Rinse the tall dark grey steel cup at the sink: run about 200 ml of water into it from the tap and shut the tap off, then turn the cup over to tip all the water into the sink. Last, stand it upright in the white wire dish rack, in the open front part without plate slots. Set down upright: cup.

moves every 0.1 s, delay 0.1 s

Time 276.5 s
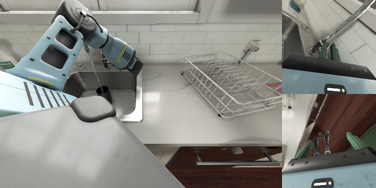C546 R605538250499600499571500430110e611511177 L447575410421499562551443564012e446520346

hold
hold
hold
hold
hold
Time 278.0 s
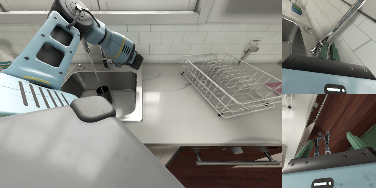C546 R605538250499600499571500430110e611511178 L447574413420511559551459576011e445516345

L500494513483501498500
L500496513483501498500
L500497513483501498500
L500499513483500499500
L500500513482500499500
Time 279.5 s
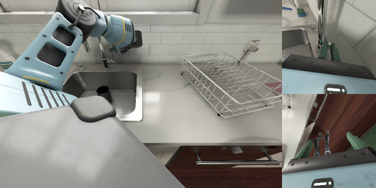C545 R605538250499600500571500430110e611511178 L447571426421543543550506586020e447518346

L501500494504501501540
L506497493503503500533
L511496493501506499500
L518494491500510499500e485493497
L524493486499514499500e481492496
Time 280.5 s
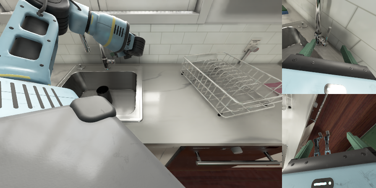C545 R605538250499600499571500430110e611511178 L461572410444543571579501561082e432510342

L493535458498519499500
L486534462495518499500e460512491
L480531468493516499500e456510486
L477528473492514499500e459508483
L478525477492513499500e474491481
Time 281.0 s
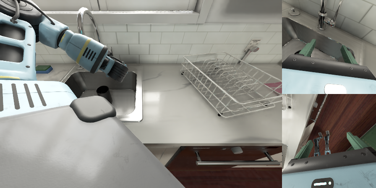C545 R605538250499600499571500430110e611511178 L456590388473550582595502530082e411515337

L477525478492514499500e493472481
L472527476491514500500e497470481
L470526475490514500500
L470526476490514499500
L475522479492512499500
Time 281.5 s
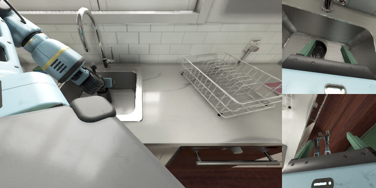C545 R605538250499600499571500430110e611511178 L442604374496563577600502504082e402505326

L481517484494508500500
L489511490496505501500
L495504496
hold
hold
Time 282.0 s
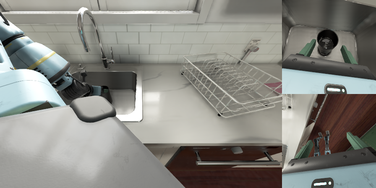C545 R605538250499600499571500430110e611511178 L434612366507570571599500490082e399503321

hold
hold
hold
L500500501
hold
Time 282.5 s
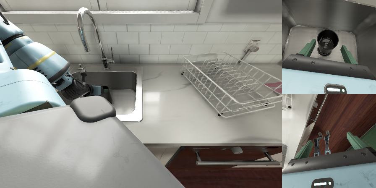C545 R605538250499600499571500430110e611511178 L434612366507570571599501490082e399503321

hold
hold
L500504503500500500528
L500509506
L500516511
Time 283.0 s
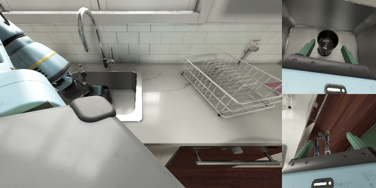C545 R605538250499600499571500430110e611511178 L434612367507570571599501490092e399503322

L500521514
L500524516
L501523516
L500519512
L500513508
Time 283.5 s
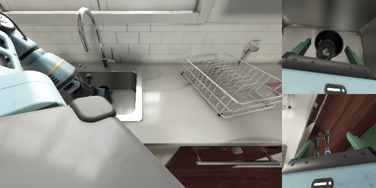C545 R605538250499600499571500430110e611511178 L434623375507570571599501490110e396516328

L500507504
L500502501
hold
hold
hold
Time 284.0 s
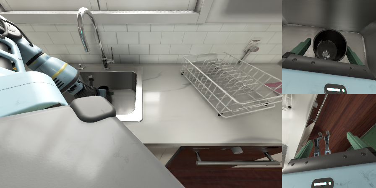C545 R605538250499600499571500430110e611511178 L434627377507570571599501489110e395520329

hold
hold
hold
L500500500500499500460
L500500500500499500460
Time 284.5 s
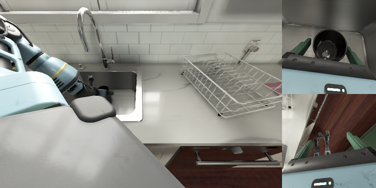C545 R605538250499600499571500430110e611511178 L434627377507570571599500489110e395520329

L500500499500500500460
L500500500500500500473
hold
hold
hold
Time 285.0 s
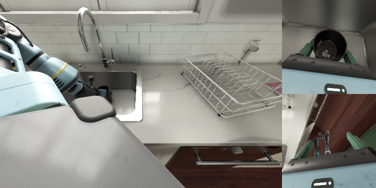C545 R605538250499600499571500430110e611511178 L434627377507570571600500490083e395520329

hold
L504499501
L510497503500500499500
L519493505501497497500
L526490507502494493500
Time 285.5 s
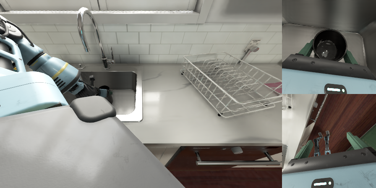C545 R605538250499600499571500430110e611511178 L436627377507571571600500490083e395521329

L530487507502490489500
L532484508503487486500
L533481509505485483500
L531479508506484480500
L526477507507482476500
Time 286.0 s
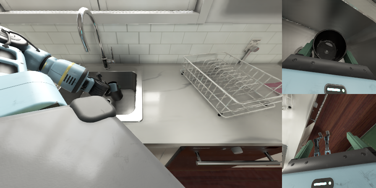C545 R605538250499600499571500430110e611511178 L452620382506565576597479510083e393532330

L520477506508481474500
L512477504510481472500
L504478502511482469500
L501477501511483467500
L500476501511483465500
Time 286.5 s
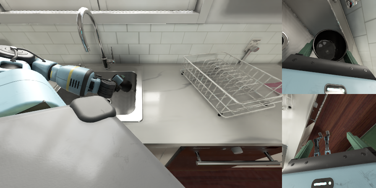C546 R605538250499600499571500430110e611511178 L462608385506549587566432533083e391544330

L500475500512484463500
L500474500513485462500
L500472500513488461500
L499472500514490461500
L499472500514492461500
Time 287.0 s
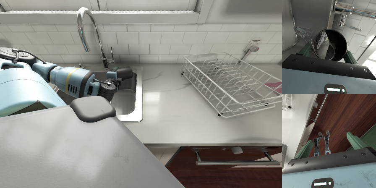C546 R605538250499600499571500430110e611511178 L462594386504524597496403525083e391546330

L499472500514494461500
L500472500514497462500
L500473499514499464500
L499474499514501466500
L499475499514502468500
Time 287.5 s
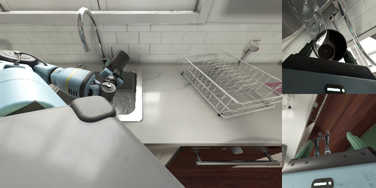C545 R605538250499600499571500430110e611511178 L461579386501497600430429498083e391549330

L500477499513504470500
L500479499512505473500
L499481499510505477500
L500484499509505480500
L500487499508504484500
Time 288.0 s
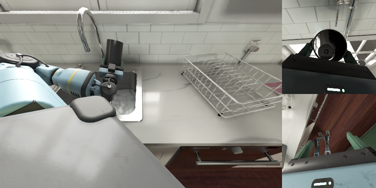C545 R605538250499600499571500430110e611511178 L461566386499474597403477493083e391550330

L500490499506504488500
L500494500504502493500
hold
L500499500
hold
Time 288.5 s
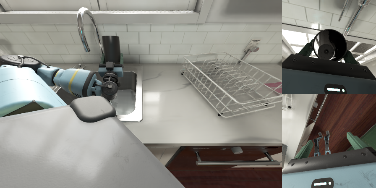C545 R605538250499600499571500430110e611511178 L461562386497466594400497496083e391552330

hold
hold
hold
hold
L500501501499499506500
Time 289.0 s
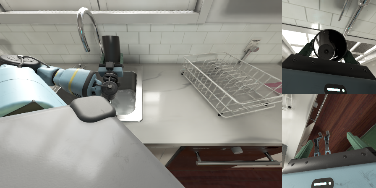C545 R605538250499600499571500430110e611511178 L461562386497466594400497496083e391552330

L501502502497496514500
L502503503496493525500
L503504505494491534500
L503506506493489540500
L503507507492488544500
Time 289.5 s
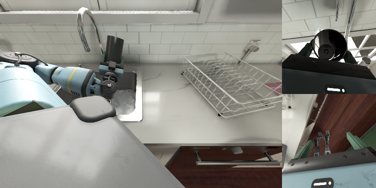C545 R605538250499600499571500430110e611511178 L462564387500472596409461489083e391549330

L503507507491487547500
L504506506492487547500
L508505505493491546500
L515503504493496546500
L527498502493503545500
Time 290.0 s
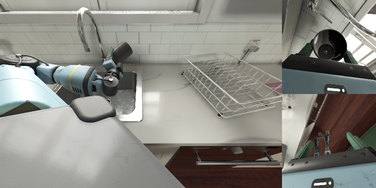C545 R605538250499600499571500430110e611511178 L465568391500486599475404487083e392552331

L538495499493510543500
L543493498493515539500
L545493497492517535500
L544494496492517533500
L543495495492517532500
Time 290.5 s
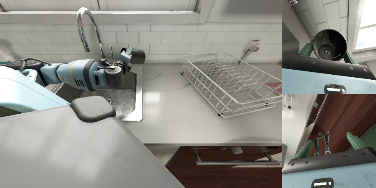C545 R605538250499600499571500430110e611511178 L485565390523508597549413495083e395558332

L542494495492517531500
L543494494492518532500
L544495493492519534500
L546494493491520534500
L549491492491520534500
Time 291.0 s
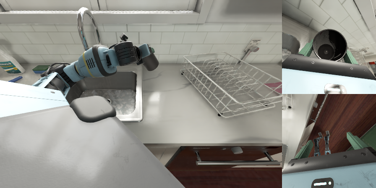C545 R605538250499600499571500430110e611511178 L508563387539542582588456481083e415567342

L553487490493520531500
L556484490495517523500
L558481492497513514500
L561480493499510507500
L563480493500509502500
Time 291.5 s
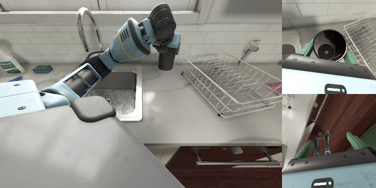C545 R605538250499600499571500430110e611511178 L537556383534569563589498454083e454559349

L564482494501508500500
L563486494501507499500
L563491494501507499500
L560494495501507499500
L555496495501506499500
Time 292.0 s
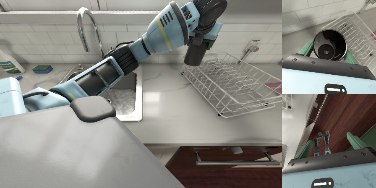C545 R605538250499600499571500430110e611511178 L573548380541571558581501441083e484548341

L544497496501505499500
L530499498501503499500
L517499500500502499500
hold
L501500501
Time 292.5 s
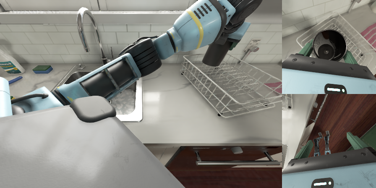C545 R605538250499600499571500430110e611511178 L594546378546570554576501435083e501539329

hold
hold
hold
L498504501
L497510502
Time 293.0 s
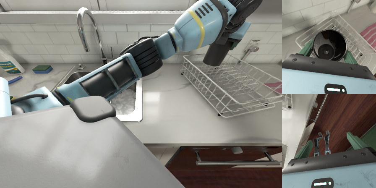C545 R605538250499600499571500430110e611511178 L594546378546570554576501435083e501539329

L497520503
L497526503
L497532503
L499534501
L500534501
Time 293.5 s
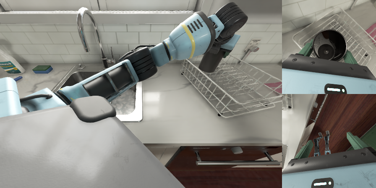C545 R605538250499600499571500430110e611511178 L593558379546570554576501435083e498548332

L500532500
L500525500
L499518500
L499509500
hold
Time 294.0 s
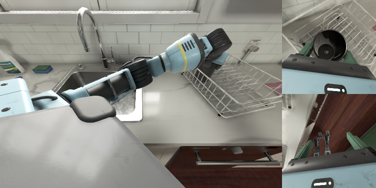C545 R605538250499600499571500430110e611511178 L593574380547570554576500435083e495557333

hold
hold
L500501499
L500504499
L500506500
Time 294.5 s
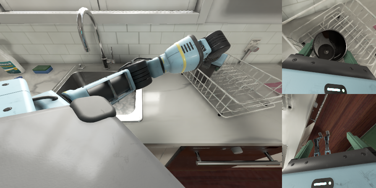C545 R605538250499600499571500430110e611511178 L593575380547570554576500435083e495558333

L500505500
L500504500
L500505500
L500499500
hold
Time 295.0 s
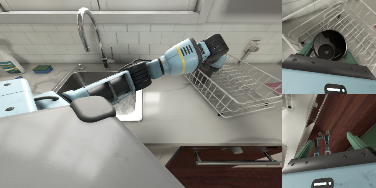C545 R605538250499600499571500430110e611511178 L593577380547569555576500435083e495559334

hold
hold
hold
hold
L500500500500500500517
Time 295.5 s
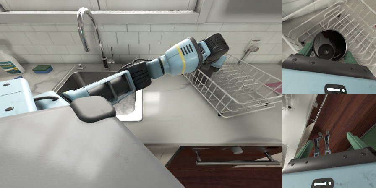C545 R605538250499600499571500430110e611511178 L593577380546570554576500435083e495559333

hold
hold
hold
hold
hold
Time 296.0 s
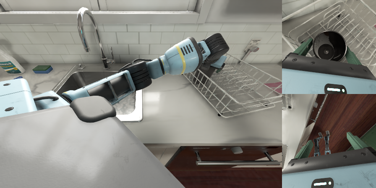C545 R605538250499600499571500430110e611511178 L593577380547570554576500435100e495559333

L500499500
L499496499
L499492498
L498486498
L497481496
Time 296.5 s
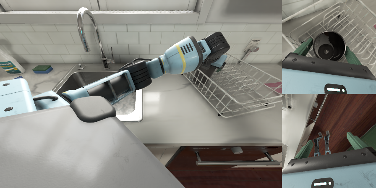C545 R605538250499600499571500430110e611511178 L592575379546570554576500435100e495558333

L495477495
L494475493
L492471491
L490469488
L488466486
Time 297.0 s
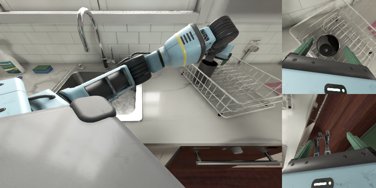C545 R605538250499600499571500430110e611511178 L589562376546570554576501434100e494553335

L486467484
L487468484
L489473486
L492481491
L495489495
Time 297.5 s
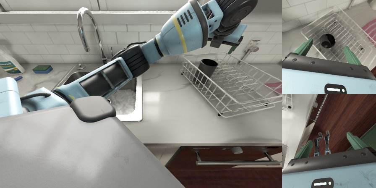C545 R605538250499600499571500430110e611511178 L583545367547570554575501434100e491546337

L498494498
hold
L500501500
hold
hold
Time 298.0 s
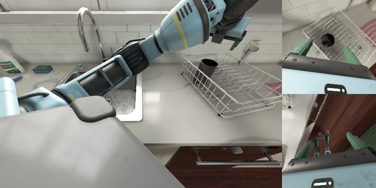C545 R605538250499600499571500430110e611511178 L581542366546570554576501434100e491545337

hold
hold
hold
hold
hold
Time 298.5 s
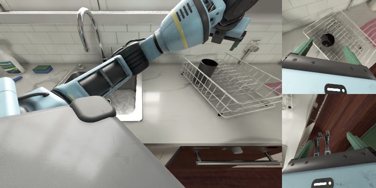C545 R605538250499600499571500430110e611511178 L581542366546570554576501434100e491545337

hold
hold
hold
hold
hold
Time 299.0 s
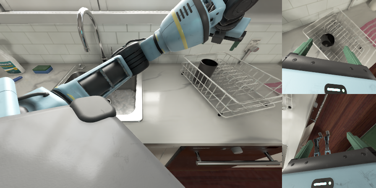C545 R605538250499600499571500430110e611511178 L581542366546570554576501434100e491545337

hold
hold
hold
hold
hold
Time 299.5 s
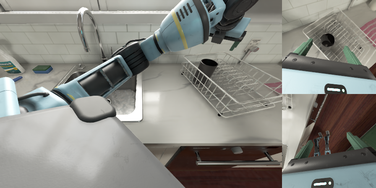C545 R605538250499600499571500430110e611511178 L581542366546570554576501434100e491545337

done
